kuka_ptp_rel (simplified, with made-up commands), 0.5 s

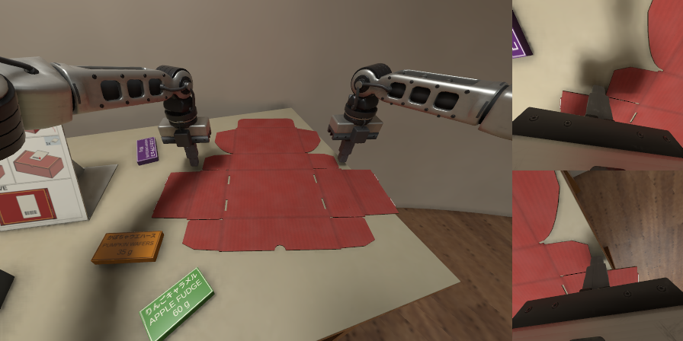R joints 91 50 -96 75 -88 85 -148, 528 -332 23, 1 0 -100, -13 -99 0, 0. L joints 100 6 -120 49 -63 76 -150, 580 80 24, 0 0 -100, -13 -99 0, 0. Torso joints 278. Base. Head -10 42. Camera 122 -14 379, 73 -13 -67, -17 -99 0

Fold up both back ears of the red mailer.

R: PTP_REL {A1 -1.16, A2 -0.97, A3 -0.16, A4 -2.18, A5 0.05, A6 -0.73, A7 -0.21}
R: GRIP(0.3)
L: PTP_REL {A1 -3.18, A2 -3.64, A3 0.49, A4 -8.01, A5 -0.18, A6 1.05, A7 -4.19}
L: GRIP(0.2)
